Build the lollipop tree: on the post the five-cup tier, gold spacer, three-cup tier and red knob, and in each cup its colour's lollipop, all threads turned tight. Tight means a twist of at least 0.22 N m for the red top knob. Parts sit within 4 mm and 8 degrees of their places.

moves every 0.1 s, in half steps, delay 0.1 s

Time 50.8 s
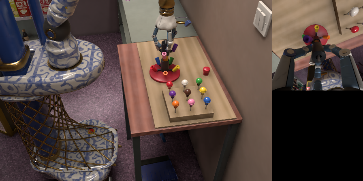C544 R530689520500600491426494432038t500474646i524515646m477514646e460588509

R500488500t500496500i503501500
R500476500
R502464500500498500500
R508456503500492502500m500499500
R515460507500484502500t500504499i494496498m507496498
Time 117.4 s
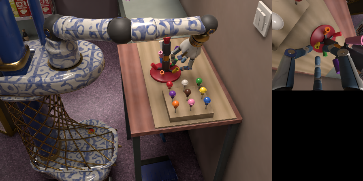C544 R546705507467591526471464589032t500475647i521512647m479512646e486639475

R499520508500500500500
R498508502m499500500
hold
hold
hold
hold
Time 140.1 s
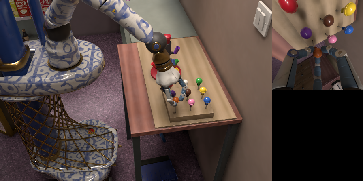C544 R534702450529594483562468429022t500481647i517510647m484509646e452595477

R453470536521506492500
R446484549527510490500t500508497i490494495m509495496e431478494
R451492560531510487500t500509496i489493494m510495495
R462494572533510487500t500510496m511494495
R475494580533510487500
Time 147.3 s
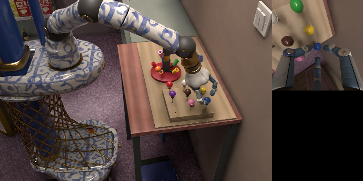C544 R562701452537593500563475426038t500473646i523514647m477513646e465613468

R510524503
R514530503t500503500i498499500m502499500
R512526501t500505500i496498500m504498500
R506518501
R502508500t500505500i496497500m504498500
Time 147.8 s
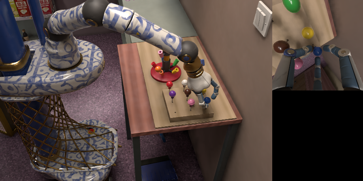C544 R565708453537593501563475426034t500475646i522513647m478513646e469617468

Rt500505500i496497500m504498500
Rt500505500i496497500m504498500
Rt500499500i499500500m504498500
Ri500500499m504498500
Rt500502499i498499499m500499500
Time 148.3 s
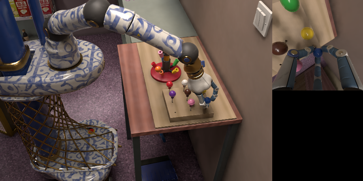C544 R565709453537593500563475426024t500480647i518511647m484510647e469617468

R500498502t500506499i494496498m504498498
R500492502t500509497i490494496m507496496
R500482502t500507497m508496496
R502466502500498500500
R505454508
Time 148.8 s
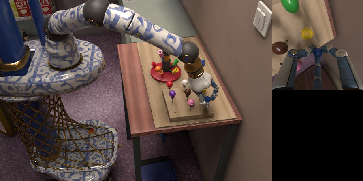C544 R565707453537593500563475426021t500481647i517510647m485509646e469616468

R512452525498494500500
R524458546494488503500
R536472569490482505500e527496534
R546486586486478505500e540504541
R548494592486476505500
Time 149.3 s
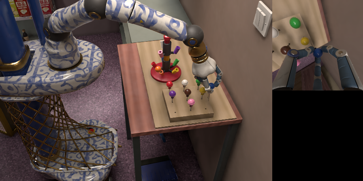C544 R571696465535594499571473435021t500481646i517510647m485509646e473613476

R544496597486476505500
R532494598484476505500
R519492601484476505500
R499492600486476505500
R483492602486476505500
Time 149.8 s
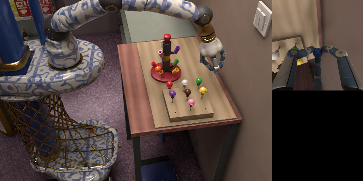C544 R579695488532595494584469454021t500481646i517510647m485509646e481614489

R473492601487476507500i490495496e496474543
R467492603487476507500
R465494603487476507500
R463494602487476507500
R460492600487474507500
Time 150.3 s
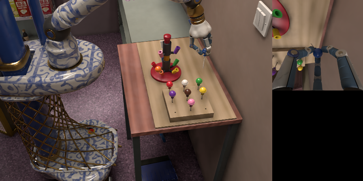C544 R572693515529595489593469479021t500481646i517510647m485509646e480606502

R456492592486474505500
R443494581486476505500
R428494568487476507500e474470528
R415494558487476507500e466466521
R408494548487476507500t500508497i489494495m508496496
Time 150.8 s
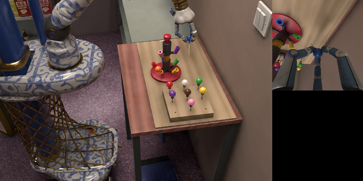C544 R557691538527595482596473505021t500481646i517510647m485509646e474599513

R405496544487478507500i488493494m509496496
R411500540487480507500t500509497m510495496
R428506530491482507500
R450510520495488506500i488493494m510495495
R471512509496494504500
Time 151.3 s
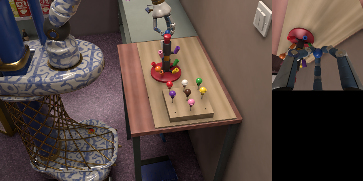C544 R533691549527593476594479528021t500482647i517511647m485509646e463589519

R488510501498498502500t500506497i491495496m507497497
R496506500
R500502500
hold
hold
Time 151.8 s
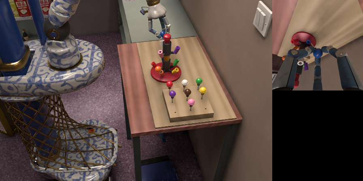C544 R529693550527593476593482531021t500482646i517511647m485509646e462589520

hold
hold
R498502498498498498500
R494506497496498498500
R490512495494498497500
R487518491492498495500
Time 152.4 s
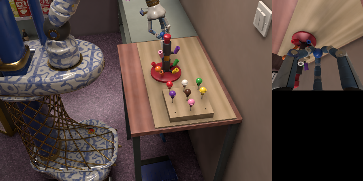C544 R529694549528593474593481532021t500482646i517511647m485509646e462589521

R491520487494498495500
R495520486496498498500
R499520486
R503522484
R503522484
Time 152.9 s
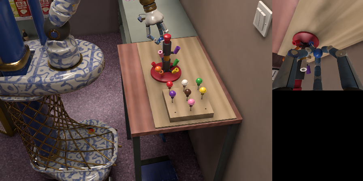C544 R527700546530591471592480534021t500482646i517511647m485509646e463589522

R503522484
R501516488t499506498i491494496m508498497
R501510492
R500504496
hold
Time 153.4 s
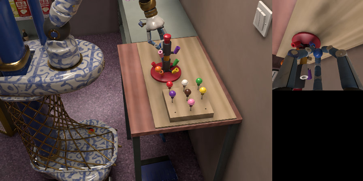C544 R528704543530591471592480534021t500482647i517511647m485510646e465591522

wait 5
R500500498
hold
hold
hold
Rt500503499i495497498m504498499
R500498500t500499500i499500500m501500500
Ri501500500m499500500
Rt500498500i501501500m499501500
Rt500498500i502501500m498501500
Rt500497500m498502500
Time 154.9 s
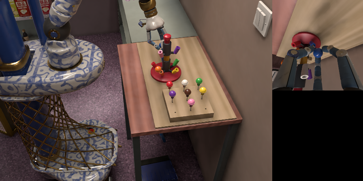C544 R528704543530591471592480534025t500480647i519512647m484510647e465591521

Rt500494500i505503500m494503500
R498496500
R496490502i503501500m495502500e496496494
R493478507e488492495
R489464511m499500500e478484498
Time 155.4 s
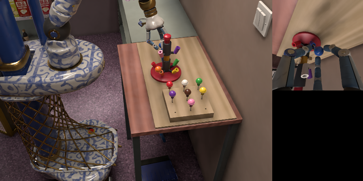C544 R527703543530591471592480534037t500474647i523514647m478513647e464590521

R495452512502502498500e472482498
R510446505502506498500
R534448495504508498500
R559454483508512497500
R578458473510516495500
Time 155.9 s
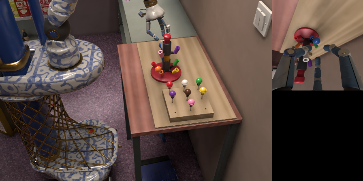C544 R529691544531591471593478531038t500473647i524514647m477514647e459587520

R588462468512516495500
R589466462511516493500
R585470459511518493500
R572478450509518493500
R550492433509518493500e517516466
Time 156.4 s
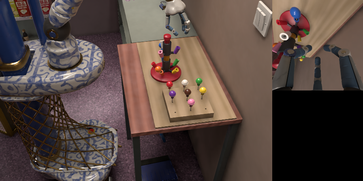C544 R552681536530592476595473513038t500473647i524514647m477514647e467592515

R527506419511516493500
R512518407511516493500
R502524402511518493500
R499528400511518493500
R497528396509518493500
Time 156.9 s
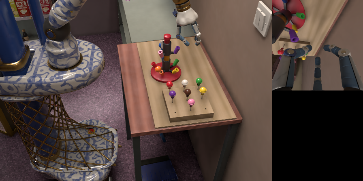C544 R560683515531593481594467494038t500473647i524514647m477514647e468594505

R497528396510518495500
R497528398512518495500e493514446
R499528398511518493500e493518442
R499530400509516493500
R500530408510516495500
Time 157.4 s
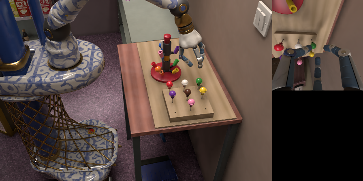C544 R560691487533593485590464475038t500473647i524514647m477514647e466597491

R503532419508514495500
R505534439506510497500
R507530463504506498500
R506522481
R503512494
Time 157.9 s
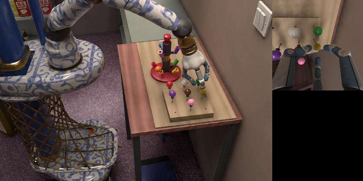C544 R561700469534593488585464463038t500473647i524514647m477514647e467604481

R502506500
hold
hold
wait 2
R502506500
R504512498
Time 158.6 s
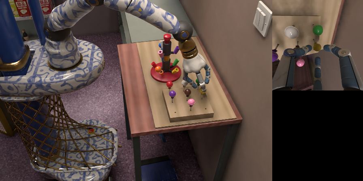C544 R562702468535593488585463463038t500473647i524514647m477514647e469605481

R508522495
R510528495t500504500i496498500m503498500
R510524497t500506500i494497500m505497500
R506516497t500506500i494497500
R502508500t500506500i494496500m505497500
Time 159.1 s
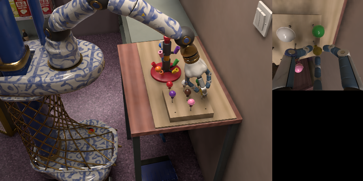C544 R564707467534593488585464463032t500477647i521512647m479512647e471608480

R500502500t500506500i494496500m505497500
Rt500501500i499499499m505497500
Rt500503499i496497498m502499499
Rt500506497i491494496m506497497
Rt500510496i487492494m509494495
